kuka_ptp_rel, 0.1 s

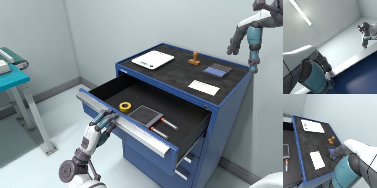R joints 145 33 -81 120 -105 96 -96, 652 12 1070, 0 0 -100, 100 0 0, 119, tips 21 -14 152, 30 130 154, 6 130 155. L joints 43 15 35 86 140 -76 -89, 671 455 805, 71 -70 9, 7 -7 -100, 9, tips 22 -49 152, 30 -78 154, 6 -78 154. Torso joints 272. Camera 88 379 1327, 82 -5 -57, -6 -100 0

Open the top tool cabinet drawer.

L: PTP_REL {A1 -0.51, A2 0.32, A3 0.73, A4 0.03, A5 0.43, A6 -0.53, A7 0.38}
L: GRIP(0.0)
